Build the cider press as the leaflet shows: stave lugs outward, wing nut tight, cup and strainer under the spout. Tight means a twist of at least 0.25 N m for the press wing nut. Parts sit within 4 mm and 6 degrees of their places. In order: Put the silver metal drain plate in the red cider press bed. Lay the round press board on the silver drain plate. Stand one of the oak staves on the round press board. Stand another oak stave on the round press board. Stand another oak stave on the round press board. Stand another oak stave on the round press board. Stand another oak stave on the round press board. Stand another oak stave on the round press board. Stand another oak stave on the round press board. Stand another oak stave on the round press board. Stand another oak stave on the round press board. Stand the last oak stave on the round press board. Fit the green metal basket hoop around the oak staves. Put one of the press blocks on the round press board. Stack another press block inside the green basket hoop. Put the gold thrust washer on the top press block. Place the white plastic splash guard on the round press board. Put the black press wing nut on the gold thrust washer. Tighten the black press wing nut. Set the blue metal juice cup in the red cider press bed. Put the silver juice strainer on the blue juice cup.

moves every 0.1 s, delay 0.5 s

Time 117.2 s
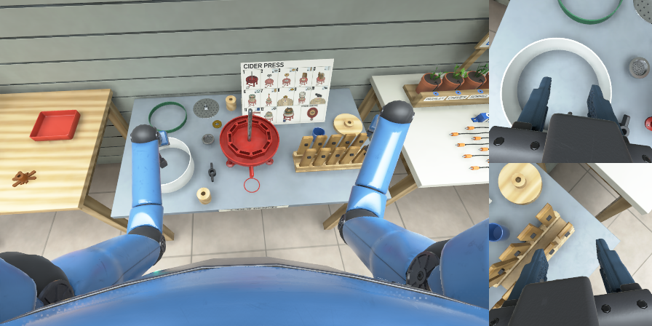C561 R617674372537587533579489439065e567643281 L410698378482583552596502529050e439646270

R494498507
hold
R500500499500500500500
hold
R500499500
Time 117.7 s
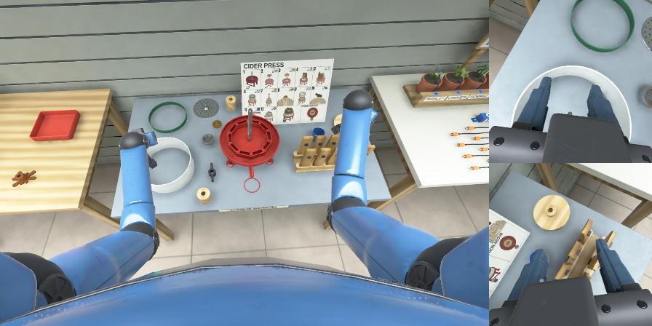C561 R605671389548577543567500426065e562640287 L401700382479578560595500533050e436646271

B501500499
B505500497
B510501493
B514501490
B518501487
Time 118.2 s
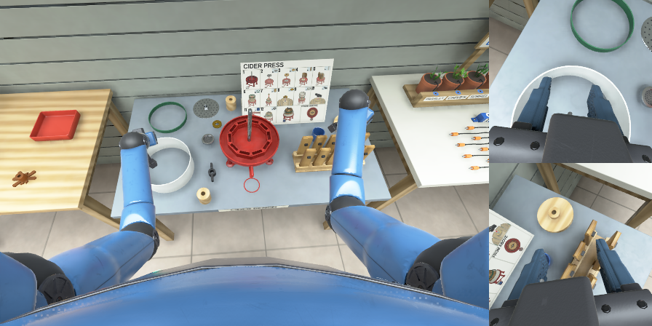C561 R604671389548577543567500426065e561641287 L401700383479578560595500533050e436646272

B522501484
B526501481
B529501479
B531501477
B532501476
